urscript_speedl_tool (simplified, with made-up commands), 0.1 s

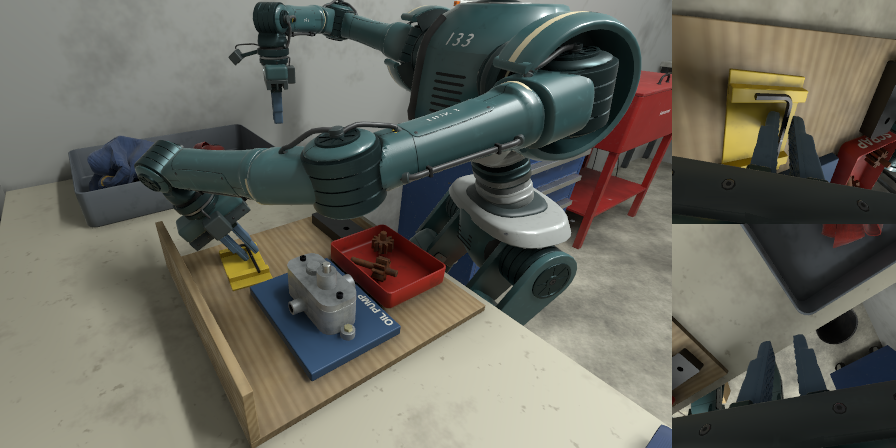R -138 247 919, 0 100 1, -22 -1 98, 20. L -158 397 571, 45 86 22, 78 -50 37, 11. Base. Camera 432, 0 51 86, 100 -1 0

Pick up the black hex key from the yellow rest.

right: speedl(in_tool([0.000, 0.000, 0.000, 0.00, 0.00, 0.00]), a=5)
right: rq_move(208)
left: speedl(in_tool([0.000, 0.000, 0.000, 0.00, 0.00, 0.00]), a=5)
left: rq_move(253)
set_base([0.000, 0.000, 0.00])
